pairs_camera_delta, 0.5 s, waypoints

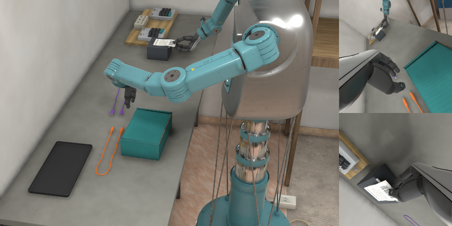R 30 -361 2632, -100 0 -1, 0 84 54, 0, tips 15 41 123, 21 50 125, 5 51 124. L -159 -44 2029, 0 84 54, -21 53 -82, 30, tips 15 -24 124, 21 -69 125, 4 -69 125. Base. Camera 2026, 1 -84 -54

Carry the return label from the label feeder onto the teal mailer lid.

R: position x=+6 y=-12 z=-9 rotation rx=+0.1 ry=-0.2 rz=-0.3 thumb thumb_x=+3 thumb_y=+24 thumb_z=-11 index index_x=-2 index_y=-18 index_z=-9 middle middle_x=+0 middle_y=-7 middle_z=-4 | L: position x=+0 y=+0 z=+0 thumb thumb_x=+0 thumb_y=+0 thumb_z=+0 index index_x=+0 index_y=-1 index_z=+0 middle middle_x=+0 middle_y=-1 middle_z=+0 | base forward=+0 left=+1 turn_left=+0.0
